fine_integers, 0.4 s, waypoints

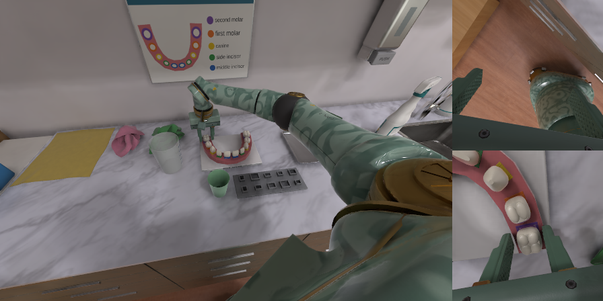R 627 -311 53, 5 -3 -100, 41 91 0, 38. L 406 336 55, 0 0 -100, 0 -100 0, 110. Base. Head -38 45. Camera 158 -49 508, 56 -43 -71, -61 -79 0
62676,-31103,5284,6489,30143,-215,3761,40566,33620,5548,31403,23,-9,11000,0,0,0,-6623,7872

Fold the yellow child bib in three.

62731,-31103,5519,6491,30149,-217,3750,40617,33585,5598,31409,22,-1,11000,2,-3,-1,-6597,7878
